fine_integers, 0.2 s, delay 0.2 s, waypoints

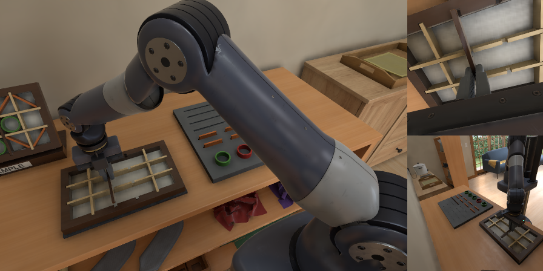R 498 379 59, 0 0 -100, 0 -100 0, 6. Base. Camera 6 302 605, 67 -30 -68, -41 -91 0
49844,37938,5919,-31406,-55,-38,598,0,0,0

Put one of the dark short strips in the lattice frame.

49844,37879,5694,-31393,-82,-43,31,-4,-16,-3
